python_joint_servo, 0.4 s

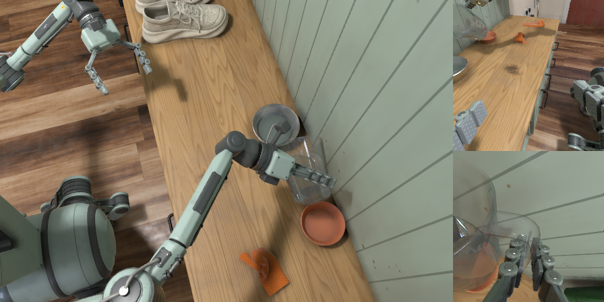R joints 95 5 -106 56 -145 73 35, 862 -88 208, 81 -41 -41, 7 -63 77, 9. L joints 8 51 23 106 -68 94 -40, 474 304 199, 26 -85 -46, -91 -38 18, 116. Torso joints 28. Camera 574 -272 1007, 10 37 -92, 96 -28 0
right.servo_j([1.657, 0.089, -1.842, 0.973, -2.528, 1.278, 0.613])
right.gripper.move(0.009)
left.servo_j([0.135, 0.882, 0.394, 1.855, -1.181, 1.637, -0.698])
left.gripper.move(0.116)
torso.move(0.028)

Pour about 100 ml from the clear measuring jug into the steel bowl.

right.servo_j([1.676, 0.265, -1.856, 1.096, -2.548, 1.264, 0.613])
right.gripper.move(0.000)
left.servo_j([0.135, 0.882, 0.394, 1.856, -1.181, 1.636, -0.698])
